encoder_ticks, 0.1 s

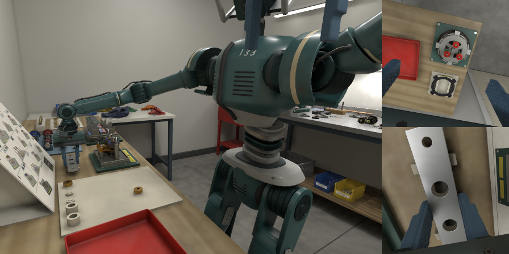R joints 61 50 -68 52 76 -78 90, 533 -472 18, 0 0 -100, 100 1 0, 33. L joints 5 126 29 117 -43 98 -141, 289 300 433, 0 0 -100, 0 100 0, 110. Torso joints 476. Base. Camera 564 515 379, -50 -83 -23, -86 51 3
2738,2613,1275,2638,2913,1163,3069,33,2103,3477,2377,3383,1564,3168,445,110,476,0,0,2048

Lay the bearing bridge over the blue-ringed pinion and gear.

2750,2652,1271,2703,2921,1139,3097,0,2104,3476,2377,3384,1564,3168,445,110,477,0,0,2048
